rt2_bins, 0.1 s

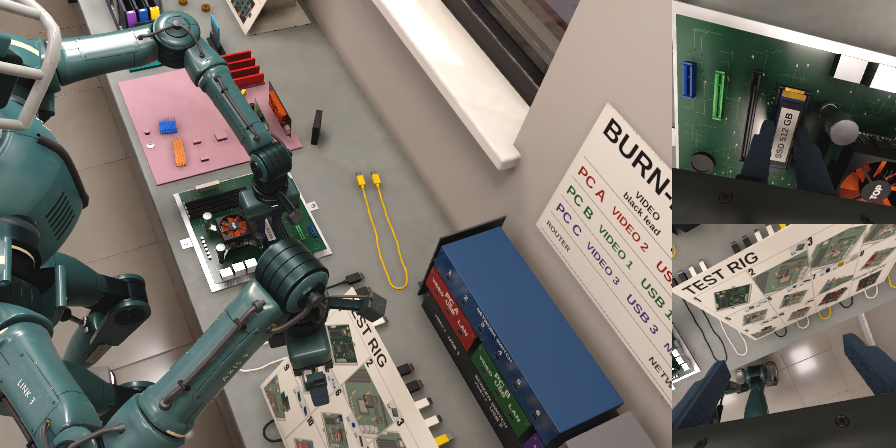R 446 -401 362, 18 -1 -98, -4 -100 0, 110. L 487 41 29, 0 0 -100, -99 -17 0, 20. Base. Camera 296 -757 1170, 23 55 -80, 96 -25 11

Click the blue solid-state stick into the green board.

0 128 128 128 128 128 128 0 128 128 127 127 127 129 255 128 128 128
